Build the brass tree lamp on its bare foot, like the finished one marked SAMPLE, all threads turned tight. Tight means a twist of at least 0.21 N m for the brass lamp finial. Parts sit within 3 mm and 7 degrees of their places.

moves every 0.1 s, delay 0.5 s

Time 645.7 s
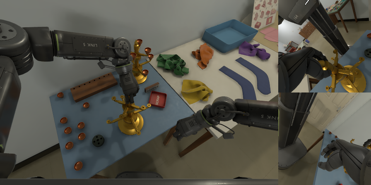C554 R545633291500600500403500475020t513523605i520556605m505556606r492534555l482533550e622556264 L488612326500600500465500594021t513479604i520444605m505445605r491464547l482465543e426540311 E500554

Li500496500r499500503l500500502
Lt500503500m500496500r499501503l500501503
Lr500501505l501502503
L499500499500497500500i500499500r500501504l501501504
L499500499500483500500t500499500r500500504
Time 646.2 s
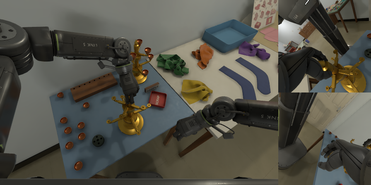C554 R545633291500600500403500475020t513523605i520556605m505556606r492534555l482533550e622556264 L488612326500600500465500594028t513482605i520440605m505441605r492465548l482465543e426540311 E500554

L499500499501467500500r500500502l500500502
L499499499501454500500e467491487
L498499498500448499500l500500501
L499498498500446499500l500500501
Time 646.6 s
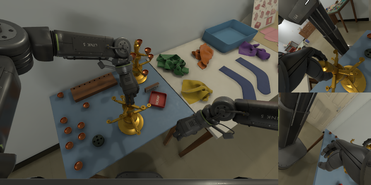C554 R545633291500600500403500475020t513523605i520556605m505556606r492534555l482533550e622556264 L488612326500600500465500593036t513486604i520437605m505436605r492466552l482467547e426540311 E500554

L499499498500445499500
L500498499500445499500e484468485
L500498499500448499500
L499498499500462499500
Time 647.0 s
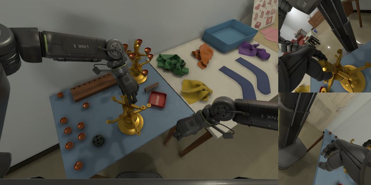C554 R545633291500600500403500475020t513523605i520556605m505556606r492534555l482533550e622556264 L488612326499600501434499576036t513485604i520436605m505436605r492466555l482467549e420539309 E500554

hold
L499499499500491499500
hold
hold
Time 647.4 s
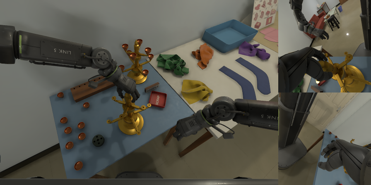C554 R545633291500600500403500475020t513523605i520556605m505556606r492534555l482533550e623556264 L489612326499600500403499524036t513485604i520436605m505436605r492466555l482467550e411532304 E500554

hold
hold
Lt499495500i500504500m500505500
hold
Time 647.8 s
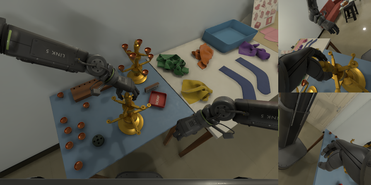C554 R545633291500600500403500475020t513523605i520556605m505556606r492534555l482533550e622556264 L488611326500600500400500499036t513485604i520436605m505436605r492466555l482467550e412523302 E500554

Lt500495500i500504500m500505500
Lt500499500i500504500m500505500
Lt500501500m500505500
Li500504500m500503500
Lm500500499
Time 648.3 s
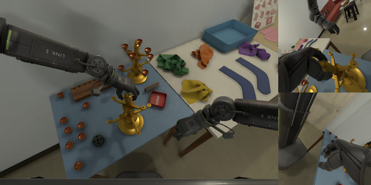C554 R545633291500600500403500475020t513523605i520556605m505556606r492534555l482533550e622556264 L488611326500600500400500499034t513484605i520437605m505437605r492466555l482467550e412523302 E500554

Li500504501
Lt500494499i500501500m500503499
Lt501487497i499504498m500507498r500500498l500500498
Lt501487497l501500498
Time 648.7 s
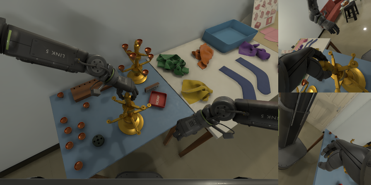C554 R545633291500600500403500475020t513523605i520556605m505556606r492534555l482533550e622556264 L488611326500600500400500499026t513481605i520442605m506443606r492466555l482467550e412523302 E500554

Lt501487497i499506498m499508498r500500497
L500499499500509500500t501487497l501500498
L500499499500525500500r500500498
L499499499500540500500t501485496m500508497r500500498l500500498
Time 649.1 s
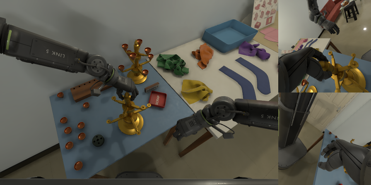C554 R545633291500600500403500475020t513523605i520556605m505556606r492534555l482533550e622556264 L488611326500600500400500499024t513481604i520444606m506444605r492466555l482467550e412523302 E500554

L499499499500550500500r500500498l500500498
L499499499500554499500t499483495i499507498r500500498
L500499499500555499500t499482495i499508498m500510496r500500498l500500498
L500499499500555499500t499481494i499509498
L500499499500555500500r500499498l500499499e540512517
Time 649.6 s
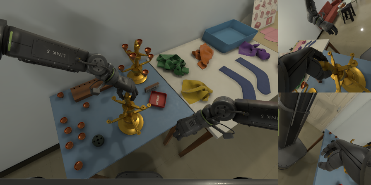C554 R545633291500600500403500475020t513523605i520556605m505556606r492534555l482533550e622556264 L488612326500600500400500508022t513480604i520445605m505445605r492466552l483467547e411526303 E500554

L500499499500546500500l500499499e538504514
L500499499500529500500
hold
L500499499500505501500t498481494r499499499l500499499
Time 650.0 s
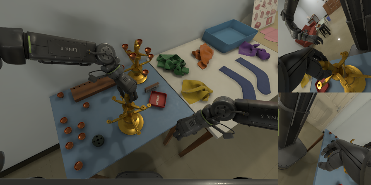C554 R545633291500600500403500475020t513523605i520556605m505556606r492534555l482533550e622556264 L488612326500600500420500560021t514479604i520445605m505445605r492467549l482467545e415537307 E500554

hold
hold
hold
Lt498486496i499506498m500508497r500499500
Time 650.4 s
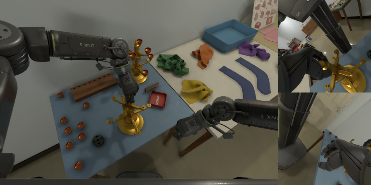C554 R545633291500600500403500475020t513523605i520556605m505556606r492534555l482533550e622556264 L488612326501600500460501592021t514479604i520445605m505445605r492466548l482466543e425539311 E500554

Lt499495499i500502499m500503499
Lt500501500i500499500m500499500r500501500
Lt500501500i500499500m500499500r500501500
Lt500502500i500498500m500498500
